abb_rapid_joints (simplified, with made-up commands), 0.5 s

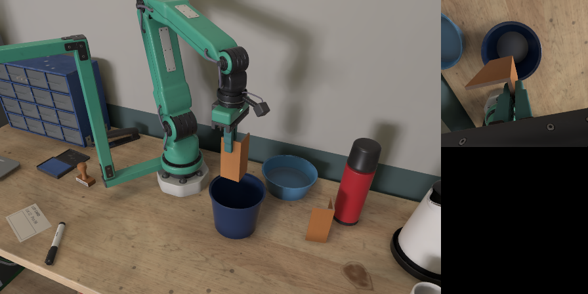R joints -6 -22 128 74 -24, 234 26 262, 0 0 -100, 50 -86 0, 5. Camera 792 -363 712, -70 45 -55, 53 85 1
MoveAbsJ [-6.4,-21.8,127.5,74.4,-23.9], v10, fine, tool0;
g_MoveTo 4.6;

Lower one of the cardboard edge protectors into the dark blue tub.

MoveAbsJ [-6.3,-18.3,135.5,62.8,-23.5], v100, fine, tool0;
g_MoveTo 5.8;
